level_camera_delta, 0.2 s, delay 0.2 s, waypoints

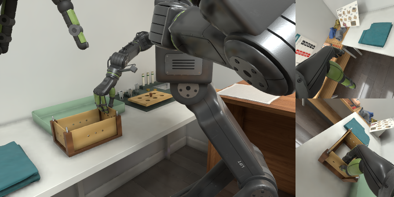R -182 329 865, 0 100 -2, -61 -1 -79, 2, tips 15 37 125, 21 55 126, 4 54 125, -12 49 122, -28 50 109. L -159 18 331, 1 100 0, 99 -1 12, 96, tips 15 12 123, 21 -106 124, 4 -106 125, -13 -107 122, -28 -104 102. Base. Camera 1192, -1 31 95, 100 3 0

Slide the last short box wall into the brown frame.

R500524500500500500498t499509497i500493497m500499499r500497498l500500500 L500500500500500500500 B500500500
